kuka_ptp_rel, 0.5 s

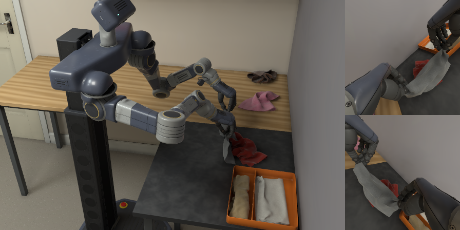R joints 12 90 -103 96 43 -57 80, 502 85 163, 12 12 -99, 90 40 16, 0, tips 15 40 123, 21 54 126, 3 52 124, -13 47 122, -28 49 109. L joints 74 38 -67 116 41 -79 8, 478 263 163, 14 -9 -99, -98 13 -15, 0, tips 15 -36 125, 21 -50 125, 4 -48 126, -12 -47 122, -28 -49 109. Torso joints 570. Base. Camera 689 -1295 1129, -25 81 -54, 96 29 -1

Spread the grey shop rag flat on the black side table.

R: PTP_REL {A1 -0.34, A2 -3.91, A3 -2.75, A4 4.81, A5 -4.76, A6 -4.44, A7 6.22}
L: PTP_REL {A1 12.19, A2 -10.00, A3 -9.40, A4 4.86, A5 -4.99, A6 -1.17, A7 -6.30}
SET_torso({t1 4.9})
